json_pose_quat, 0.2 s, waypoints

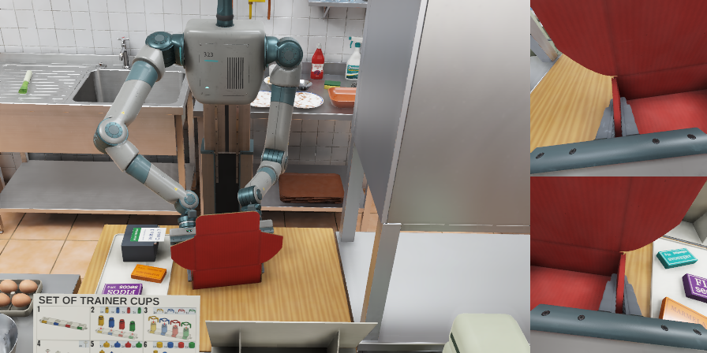R 734 -79 31, 77 13 -62, 18 -98 0, 9. L 695 138 32, 77 13 -63, 18 -98 0, 9. Base. Camera 2089 94 1264, -85 3 -53, 2 100 3
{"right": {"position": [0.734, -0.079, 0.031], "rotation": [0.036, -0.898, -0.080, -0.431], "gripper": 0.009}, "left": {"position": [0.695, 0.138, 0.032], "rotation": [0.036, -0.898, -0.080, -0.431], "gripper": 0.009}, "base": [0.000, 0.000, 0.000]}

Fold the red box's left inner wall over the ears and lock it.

{"right": {"position": [0.735, -0.079, 0.031], "rotation": [0.040, -0.894, -0.082, -0.440], "gripper": 0.000}, "left": {"position": [0.698, 0.140, 0.019], "rotation": [0.038, -0.884, -0.079, -0.459], "gripper": 0.007}}
